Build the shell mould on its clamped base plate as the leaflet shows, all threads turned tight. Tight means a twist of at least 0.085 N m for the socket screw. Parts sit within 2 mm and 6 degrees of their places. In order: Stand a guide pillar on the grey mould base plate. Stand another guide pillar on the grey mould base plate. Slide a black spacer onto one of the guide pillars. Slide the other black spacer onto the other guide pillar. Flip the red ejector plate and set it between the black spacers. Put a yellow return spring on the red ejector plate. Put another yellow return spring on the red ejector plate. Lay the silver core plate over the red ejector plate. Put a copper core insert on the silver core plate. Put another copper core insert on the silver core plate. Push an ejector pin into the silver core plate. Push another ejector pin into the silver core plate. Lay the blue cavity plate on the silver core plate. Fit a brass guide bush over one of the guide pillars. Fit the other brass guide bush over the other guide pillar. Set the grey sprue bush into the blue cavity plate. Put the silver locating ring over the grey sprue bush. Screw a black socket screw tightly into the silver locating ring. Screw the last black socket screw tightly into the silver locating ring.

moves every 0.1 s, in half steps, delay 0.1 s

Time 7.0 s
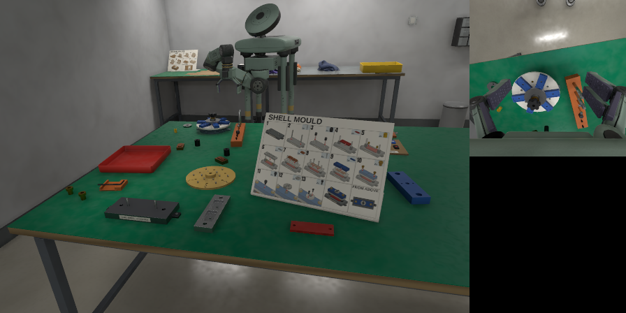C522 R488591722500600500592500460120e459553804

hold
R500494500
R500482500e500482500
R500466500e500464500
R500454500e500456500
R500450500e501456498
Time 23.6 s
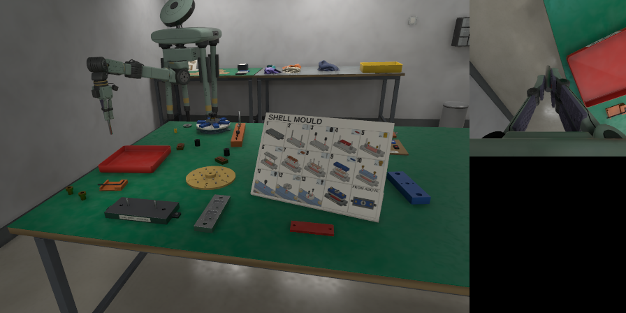C522 R337593623500600500583500444009e349549711

B516458507
B516458507
B515460506
B515461506
B515463506
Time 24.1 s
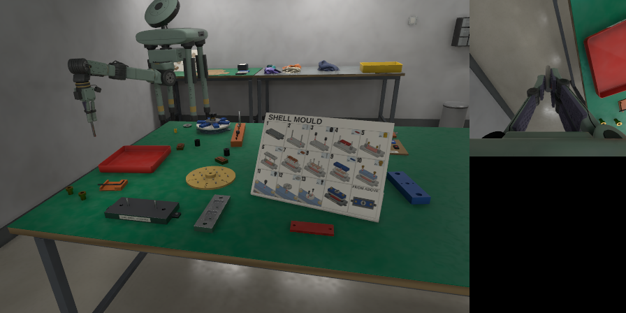C522 R318593618500600500584500446009e328549707

B515463506
B513465506
B512467506
B512469506
B512470505
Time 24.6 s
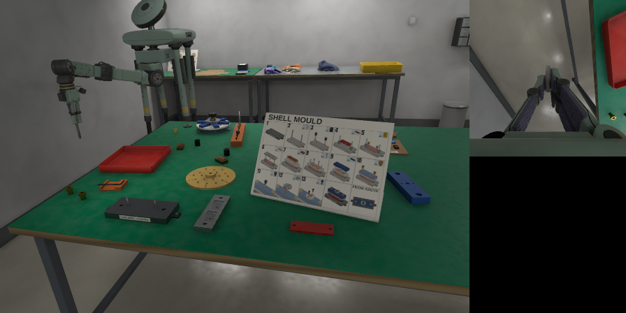C522 R302593614500600500585500448009e311549702

B511472504
B510474504
B510475504
B509477504
B508479504
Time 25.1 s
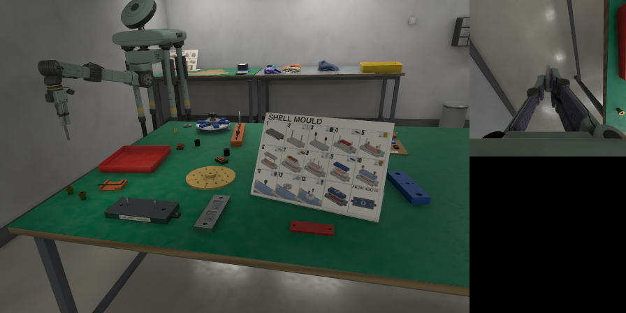C522 R290593609500600500586500449009e297549698

B507481503
B506484503
B506485502
B505488502
B504490502
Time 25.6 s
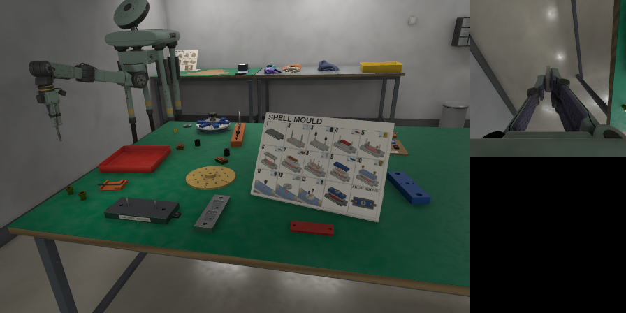C522 R282593607500600500587500450009e288549695

B503492502
B502494501
B501496500
hold
B503498503
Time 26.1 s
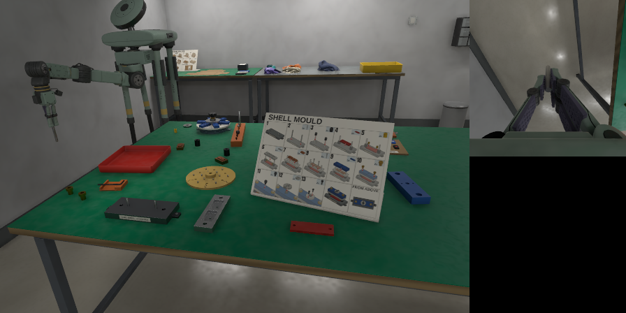C522 R279593606500600500587500451009e284549694

B508495507
B514491511
B519487515
B525483520
B530479525
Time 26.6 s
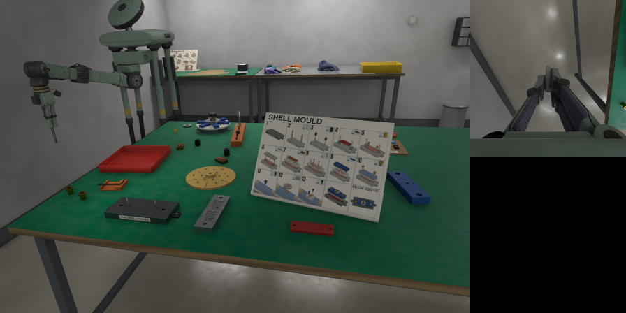C522 R281593599500600500589500453009e284549688

B534476528
B540473533
B544471536
B548468539
B551466541
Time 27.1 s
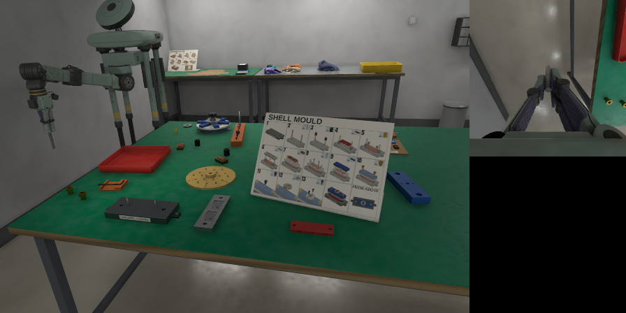C522 R291593576500600500593500464009e284549665

B555464544
B557464546
B558463547
B559462548
B560461548
